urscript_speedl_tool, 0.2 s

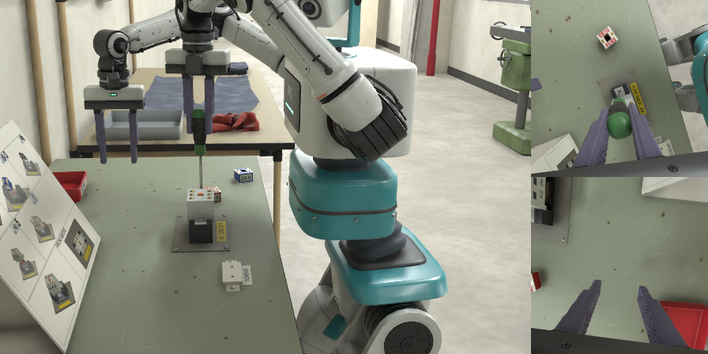R -336 408 1388, 0 100 0, -100 0 -8, 58. L -139 317 1311, 0 100 -1, 99 0 -13, 29. Base. Camera 538, 0 31 95, 100 -1 0

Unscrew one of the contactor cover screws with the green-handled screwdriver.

speedl(in_tool([0.000, 0.000, 0.000, 0.00, 0.00, 0.00]), a=5) # right
rq_move(139) # right
speedl(in_tool([0.000, 0.001, -0.006, 0.02, -0.01, 1.76]), a=5) # left
rq_move(217) # left
set_base([0.000, 0.000, 0.00])
